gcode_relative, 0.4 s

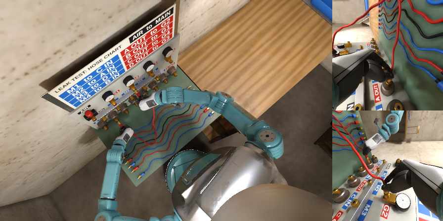R 550 1 1134, 69 -3 -72, 4 100 0, 0, tips 13 37 125, 16 52 126, 6 44 66. L 540 169 938, 69 1 -72, -1 100 1, 0, tips 14 -39 125, 17 -57 126, 7 -45 63. Base. Camera 235 106 2104, 19 -16 -97, -64 -77 0

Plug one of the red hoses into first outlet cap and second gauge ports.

T1 G91 G1 X7.5 Y-1.2 Z-0.6 A0.0 B0.0 C0.0 S0.1
T1 M100 (thumb) 0.0 -4.8 1.7
T1 M100 (index) -0.6 4.3 2.3
T1 M100 (middle) 0.2 -1.4 3.7
T2 G91 G1 X6.9 Y0.5 Z0.5 A-0.3 B-0.1 C0.0 S0.0
T2 M100 (thumb) 1.5 -11.2 -6.0
T2 M100 (index) 2.2 10.4 -5.9
